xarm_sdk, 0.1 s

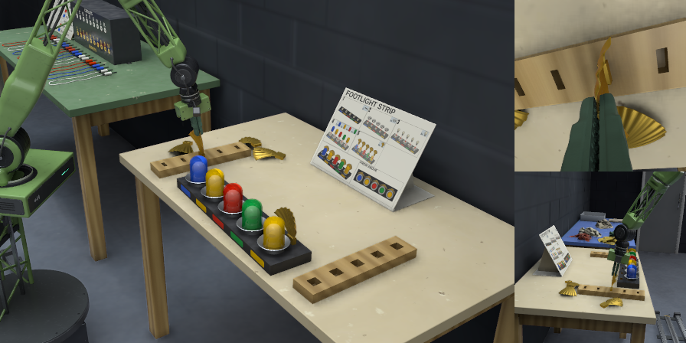R 665 220 105, 13 12 -98, -74 -65 -18, 3. Base. Camera 1223 -1720 959, -16 88 -44, 98 18 0
arm.set_servo_cartesian([664.9, 220.4, 104.7, -169.9, 0.1, -48.8])
arm.set_gripper_position(24)
base.move(0.0, 0.0, 0.0)

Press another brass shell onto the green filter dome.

arm.set_servo_cartesian([664.9, 220.3, 127.7, -169.8, 0.2, -49.0])
arm.set_gripper_position(0)
